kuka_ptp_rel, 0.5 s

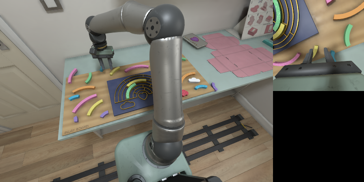R joints 13 31 42 89 -17 76 52, 525 151 875, -15 -1 -99, 34 94 -6, 38. Torso joints 333. Base. Head -17 55. Camera 1 129 1333, 55 -17 -82, -30 -96 0

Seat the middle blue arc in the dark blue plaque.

PTP_REL {A1 -8.57, A2 13.95, A3 -1.93, A4 -21.31, A5 -4.16, A6 10.28, A7 -7.16}
